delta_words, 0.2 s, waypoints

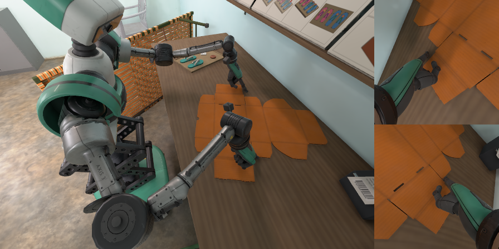R 138 550 305, -37 93 -3, 93 37 6, 0, tips 39 83 86, 26 146 94, 6 40 64, -9 38 58, -21 38 54. L 198 554 764, -35 93 10, -89 -36 27, 0, tips 39 -83 86, 26 -148 91, 5 -40 64, -9 -37 58, -21 -38 54. Base. Camera 1369, -3 75 66, 100 4 0

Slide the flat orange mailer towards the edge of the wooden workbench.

R left 4 away 8 ccw 1t501500500i504504494m500500500r500500500l500500501 L left 15 down 3 away 6 ccw 1 tipleft 1t500500500i503497496m500500500r500500500l500500500 B500500500
